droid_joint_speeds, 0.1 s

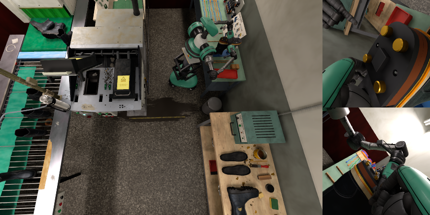R joints 103 110 -72 134 158 -55 -76, 359 -210 1076, 38 48 -79, 2 85 52, 0, tips 21 44 80, 18 47 124, 6 44 74, -10 40 66, -22 39 59. L joints 87 20 -51 103 86 -83 -45, 475 -71 1035, 42 -14 -90, 38 92 3, 82, tips 20 -1 125, 21 -98 126, 5 -98 126, -12 -99 122, -28 -96 106. Torso joints 178. Base. Camera -873 -1035 2448, 10 25 -96, 94 -33 1

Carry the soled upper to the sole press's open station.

[0.00, -0.01, 0.01, 0.00, -0.01, 0.01, 0.01, 1.00, 0.000, 0.000, 0.000, 0.000, 0.000, 0.000, 0.000, 0.000, 0.000, 0.000, 0.000, 0.000, 0.000, 0.000, 0.000, 0.00, 0.00, 0.00, 0.00, 0.00, 0.00, -0.01, 0.23, 0.015, 0.142, -0.010, -0.003, -0.081, -0.011, -0.003, -0.051, 0.000, 0.000, -0.020, -0.001, 0.001, -0.011, -0.008, 0.000, 0.000, 0.000, 0.00]
